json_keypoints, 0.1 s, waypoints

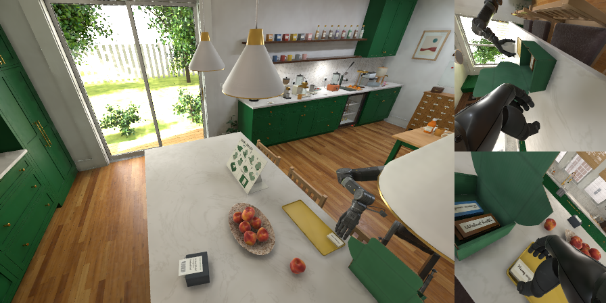R 483 -307 101, 0 0 -100, 100 0 0, 63, tips 15 8 124, 21 86 125, 4 86 126, -12 87 122, -28 89 109. L 627 135 124, 69 -21 -69, 30 95 0, 31, tips 15 -24 125, 21 -70 126, 4 -70 125, -13 -70 122, -27 -72 109. Base. Camera 1397 -211 1042, -53 -66 -53, -77 63 -1
{"right": {"points": [482.4, -307.1, 221.1, 440.9, -306.6, 101.0, 524.3, -306.9, 101.2], "thumb": [15.3, 7.7, 124.4], "index": [21.2, 86.2, 125.5], "middle": [3.8, 85.8, 125.5], "ring": [-12.3, 86.9, 121.9], "little": [-27.6, 88.5, 109.2]}, "left": {"points": [543.8, 160.7, 206.7, 634.4, 159.3, 124.0, 619.1, 110.7, 123.8], "thumb": [14.9, -23.9, 124.7], "index": [20.7, -69.7, 125.8], "middle": [4.0, -70.0, 125.2], "ring": [-13.0, -70.3, 121.7], "little": [-27.2, -72.0, 108.9]}, "base": [0.0, 0.0, 0.000]}

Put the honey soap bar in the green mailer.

{"right": {"points": [494.3, -335.0, 209.0, 453.1, -325.1, 89.0, 535.0, -345.5, 88.9], "thumb": [15.4, 7.7, 124.5], "index": [21.1, 86.7, 125.4], "middle": [3.8, 86.0, 125.5], "ring": [-12.3, 87.1, 121.9], "little": [-27.5, 88.5, 109.2]}, "left": {"points": [544.0, 160.7, 206.7, 634.6, 160.3, 123.9, 619.4, 111.0, 123.5], "thumb": [14.3, -23.7, 123.8], "index": [20.7, -70.4, 124.9], "middle": [4.0, -69.8, 125.2], "ring": [-12.9, -69.9, 121.7], "little": [-27.1, -71.6, 108.9]}, "base": [-0.1, -0.1, 0.000]}
